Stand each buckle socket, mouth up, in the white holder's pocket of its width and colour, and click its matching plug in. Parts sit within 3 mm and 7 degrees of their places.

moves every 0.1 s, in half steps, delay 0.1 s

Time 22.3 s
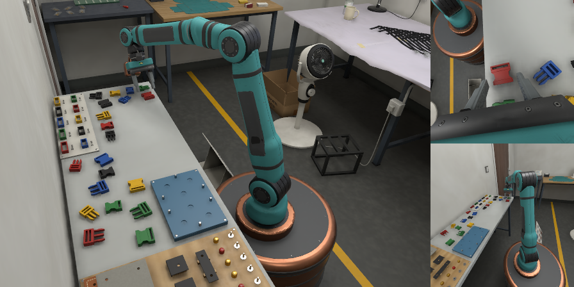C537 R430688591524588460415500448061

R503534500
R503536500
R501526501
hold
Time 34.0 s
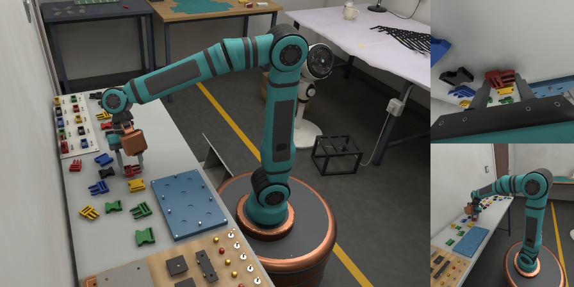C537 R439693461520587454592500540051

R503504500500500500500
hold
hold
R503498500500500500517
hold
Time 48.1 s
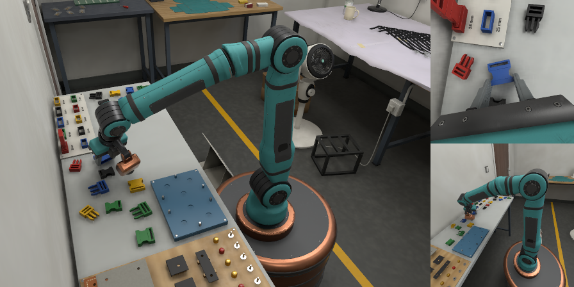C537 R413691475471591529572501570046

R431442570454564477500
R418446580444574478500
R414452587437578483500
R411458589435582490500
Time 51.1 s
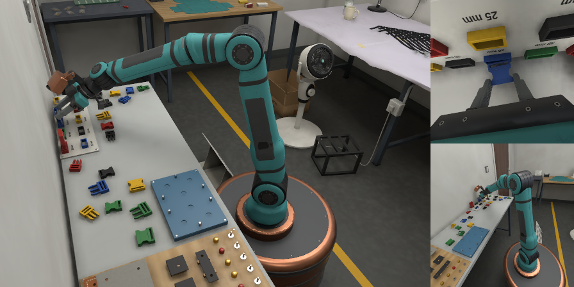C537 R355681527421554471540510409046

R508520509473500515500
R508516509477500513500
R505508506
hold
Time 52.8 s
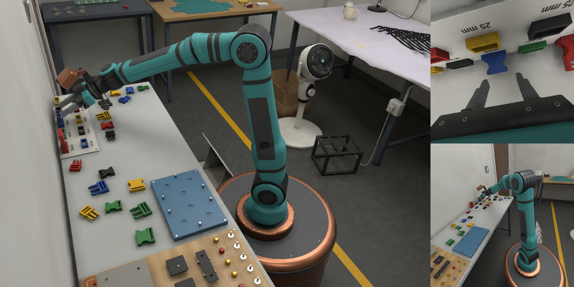C537 R362677527418545464540501408058

R632482395505494487500
R635498378508494485500
R630508370508494485500
R625512361508494485500
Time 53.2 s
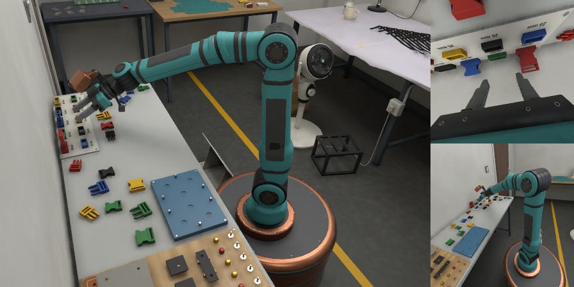C537 R382674511422551464543501410058

R616516355506492483500
R608518349506492483500
R600522343506492483500
R590524339508492485500
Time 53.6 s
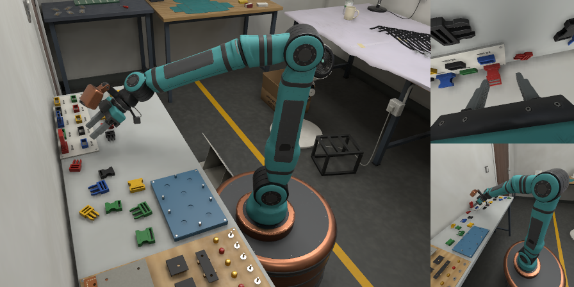C537 R400677489428559463546501411058

R580526334508492485500
R569528334508492485500
R556528340508492485500
R543530356506494486500
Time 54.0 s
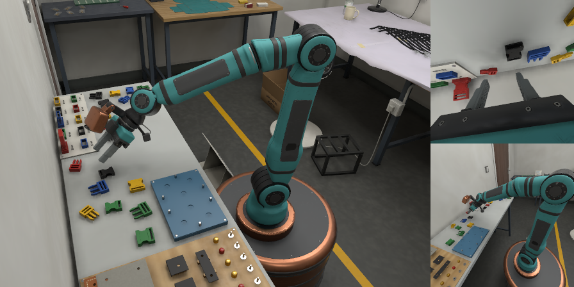C537 R412681463435566464549501413058

R528530381503494489500
R517530410503496492500
R509524442
hold
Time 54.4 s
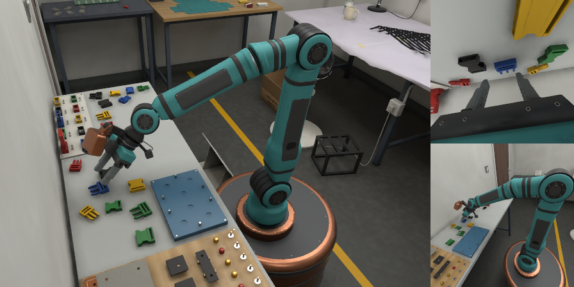C537 R417686445440571464551500414058

hold
hold
hold
hold
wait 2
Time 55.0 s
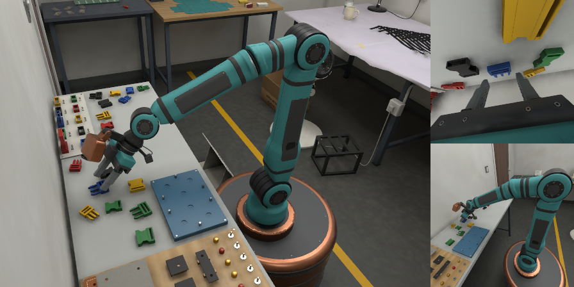C537 R417688442440572464552500414058

R501498501
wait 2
R501516501
R501530501
R501534501
R501524501
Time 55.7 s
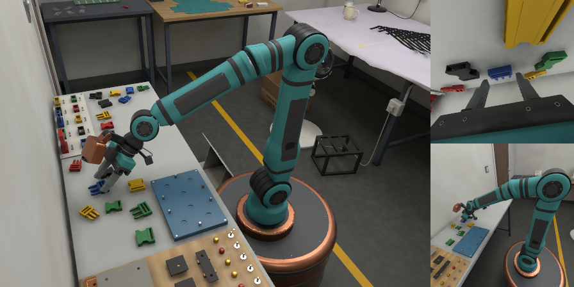C537 R417691442440572464552500414058

hold
R503502500500500500460
R503498500500500500460
R503498500500500500460
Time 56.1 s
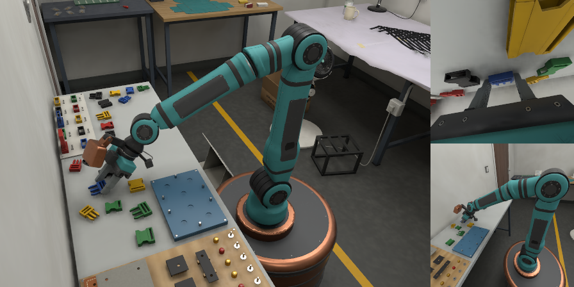C537 R417693442440572464552500414050

R501498501500500500490
R501494501500500500490
R501474501500500500490
R503452503500502500500
R501438518503514494500
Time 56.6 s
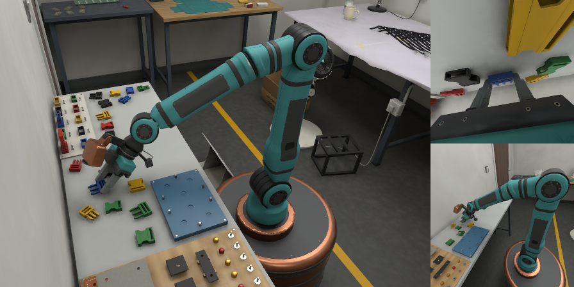C537 R417692443441572464552500414047

R498436535506532486500
R493444556509550478500
R486452573511566471500
R480458587510578464500
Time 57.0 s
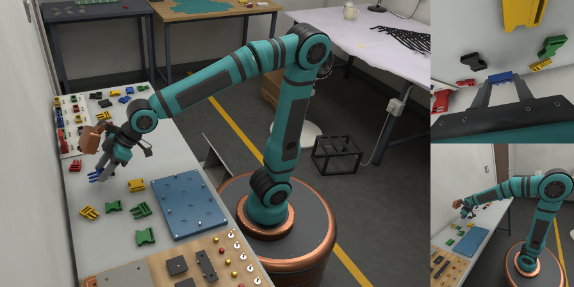C537 R416684446441576473541499409047

R473462600507590458500
R467464608501600452500
R461468611494606450500
R458472611489608450500
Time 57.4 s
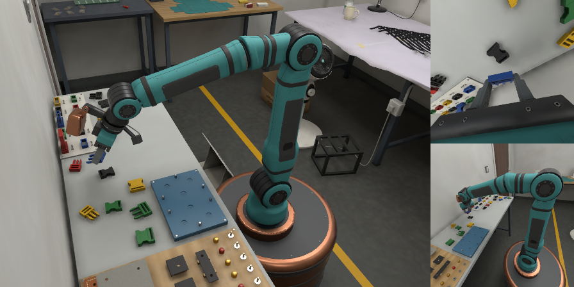C537 R411677463457590503490498401047

R454474609482608451500
R449478606474608455500
R446480603467606459500
R442482602461606465500
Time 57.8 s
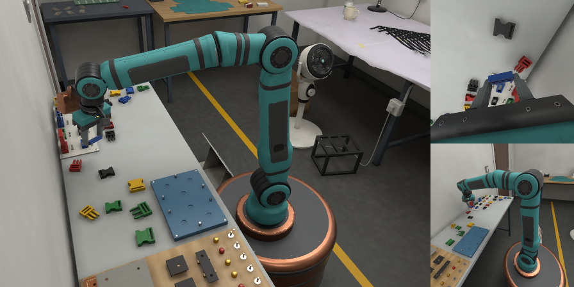C537 R404673480486598510435498424047

R439482601456606470500
R433484598451606477500
R430486598450606484500
R426488594449604493500
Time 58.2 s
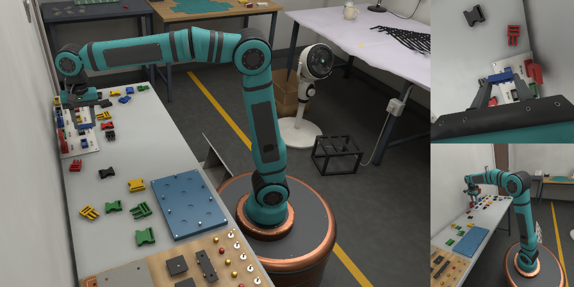C537 R393671495502599489404499472047

R424488594449604501500
R419488590449604510500
R415490591450606517500
R411494586453604523500
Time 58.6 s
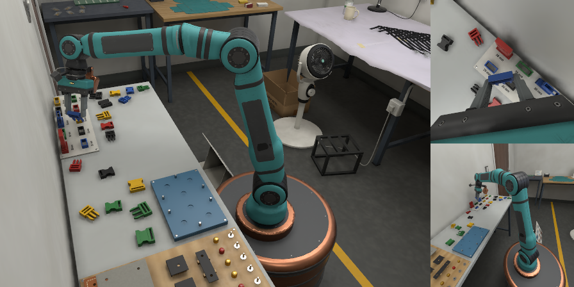C537 R381670509488592464404499529047

R410496585458604528500
R411498578466596532500
R419502568472586532500
R433506555481570529500
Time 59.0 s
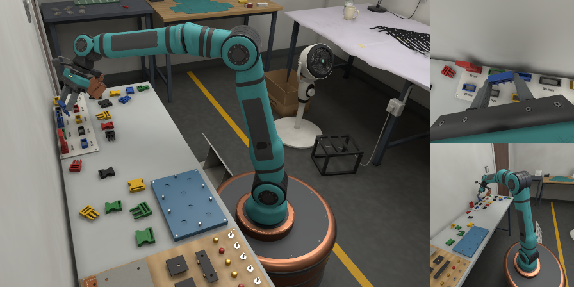C537 R366670522454579460434500575047

R448512538488554522500
R465512524492536515500
hold
hold
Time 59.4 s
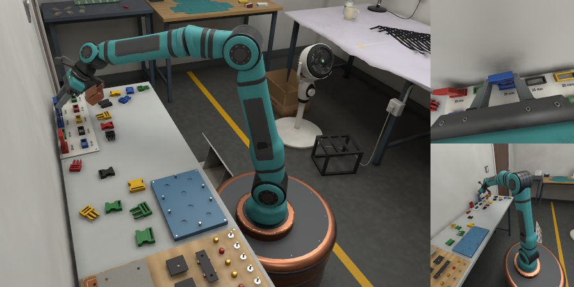C537 R357672528436570470458501591047

hold
R503498500501500501500
hold
hold
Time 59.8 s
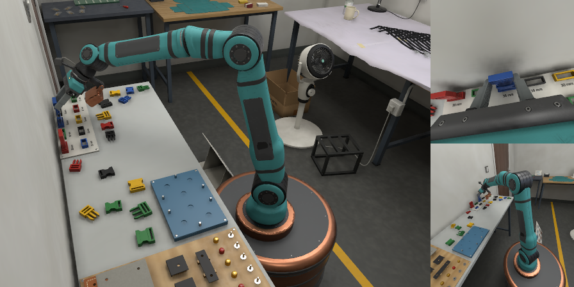C537 R357672529434569471460500592047

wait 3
R504496499
hold
hold
R504500499
R504506499
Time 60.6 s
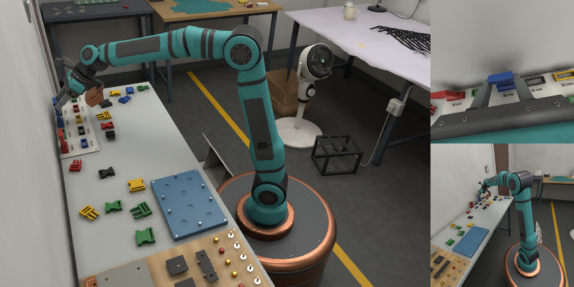C537 R357672529434569471460500592047

R503512500
R503518500
R503514500
hold
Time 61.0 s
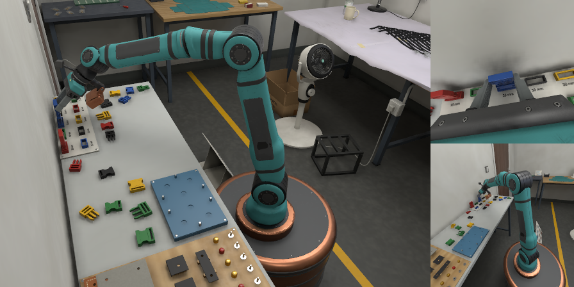C537 R357675529434569471460500591047

hold
R503498500
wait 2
R503514500
R503528500
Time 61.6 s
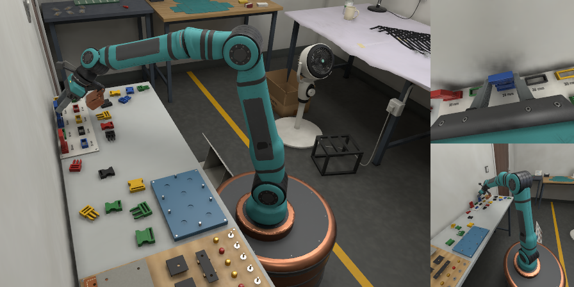C537 R357676529434569471460500592047

R503542500
R503542500
R503532500
R503518500
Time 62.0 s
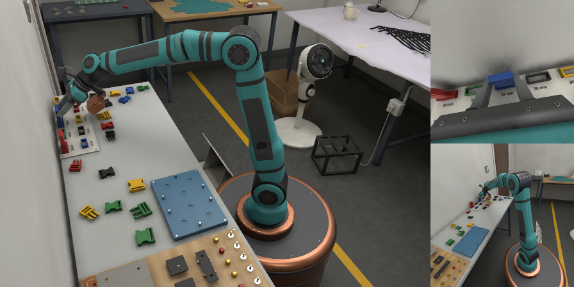C537 R357681529433569471460500592047

R501502499
R500488497
R500486497
hold
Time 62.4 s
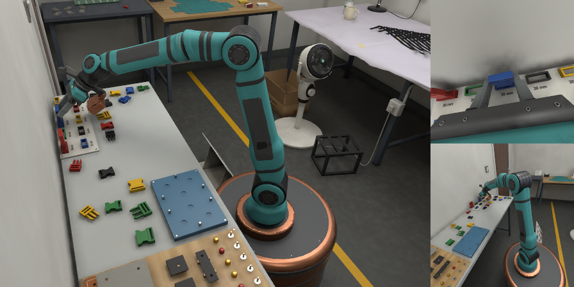C537 R357681529434569471460500592047

R504486499
hold
hold
hold
